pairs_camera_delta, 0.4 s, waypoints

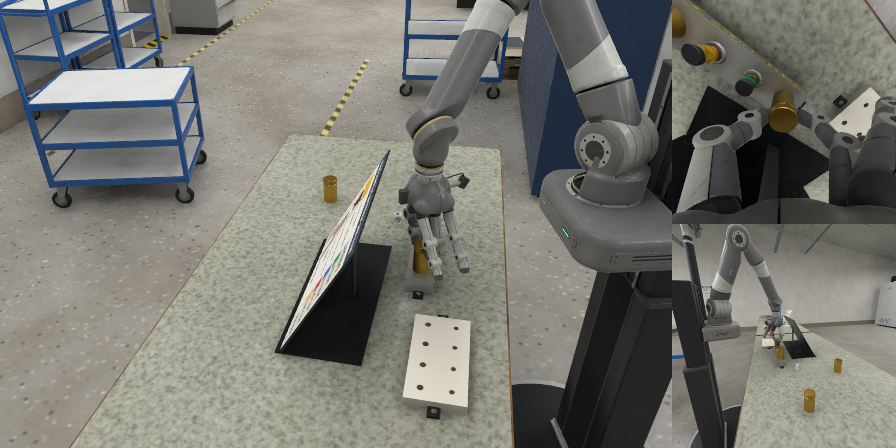R 196 45 1303, 2 84 53, 37 49 -79, 33, tips 0 -31 176, 30 119 162, 0 26 178, -30 117 163. Base. Camera 854, -2 -84 -54

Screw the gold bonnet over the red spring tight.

position x=-1 y=+1 z=+0 rotation rx=+0.7 ry=+31.6 rz=+20.0 grip=-15 thumb thumb_x=+0 thumb_y=+14 thumb_z=-4 index index_x=+0 index_y=-12 index_z=+8 middle middle_x=+0 middle_y=-21 middle_z=-8 ring ring_x=+0 ring_y=-13 ring_z=+9 | base forward=+0 left=+0 turn_left=+0.0
